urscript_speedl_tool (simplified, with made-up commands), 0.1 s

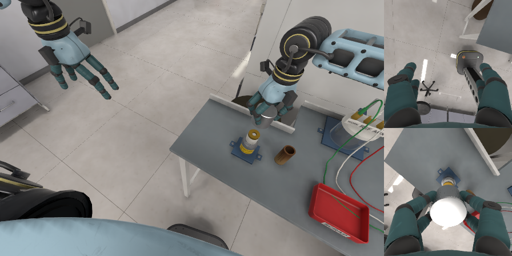R 216 387 322, 0 100 0, 97 0 26, 38, tips 19 -26 129, 19 28 131, -19 28 131, -19 -27 131. L -276 301 352, 0 100 0, 96 0 -29, 112, tips 19 66 131, 19 -66 131, -19 -66 131, -19 66 131. Base. Camera 617, 0 82 58, 100 0 0

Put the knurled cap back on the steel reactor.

right: speedl(in_tool([0.000, 0.000, 0.101, 0.01, 0.01, -0.25]), a=5)
right: rq_move(203)
right: set_thumb([0.000, 0.000, 0.000])
right: set_index([0.000, 0.000, 0.000])
right: set_middle([0.000, 0.000, 0.000])
right: set_ring([0.000, 0.000, 0.000])
left: speedl(in_tool([0.000, 0.000, 0.000, 0.00, 0.00, 0.00]), a=5)
left: rq_move(0)
left: set_thumb([0.000, 0.000, 0.000])
left: set_index([0.000, 0.000, 0.000])
left: set_middle([0.000, 0.000, 0.000])
left: set_ring([0.000, 0.000, 0.000])
set_base([0.000, 0.000, 0.00])
